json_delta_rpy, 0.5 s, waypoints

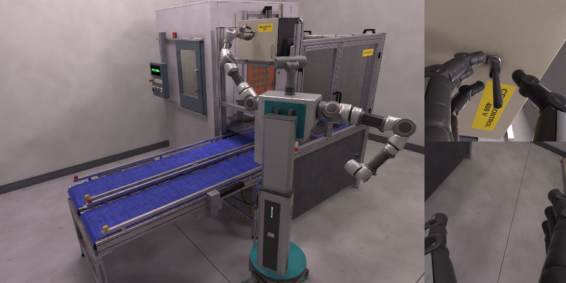R 162 -466 1046, 86 -18 -47, -3 -95 31, 126, tips 0 -75 145, 23 74 147, 0 74 147, -23 74 147. L 641 553 1900, 94 -33 3, 5 23 97, 51, tips 0 32 144, 23 -20 146, 0 -37 147, -23 -21 146. Base. Camera -1693 -535 1929, 78 51 -37, 53 -84 -4

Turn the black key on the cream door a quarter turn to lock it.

{"right": {"position": {"x": -0.6, "y": -0.1, "z": 0.0}}, "left": {"position": {"x": -84.1, "y": 33.8, "z": 0.4}, "rotation": {"roll": 3.5, "pitch": -6.3, "yaw": 0.0}, "grip": 0.72, "thumb": {"thumb_x": 0.0, "thumb_y": 19.9, "thumb_z": 1.0}, "index": {"index_x": 0.0, "index_y": -30.1, "index_z": 1.0}, "middle": {"middle_x": 0.0, "middle_y": -18.8, "middle_z": -1.2}, "ring": {"ring_x": 0.0, "ring_y": -29.2, "ring_z": 0.6}}, "base": {"forward": -0.2, "left": 0.0, "turn_left": 0.0}}
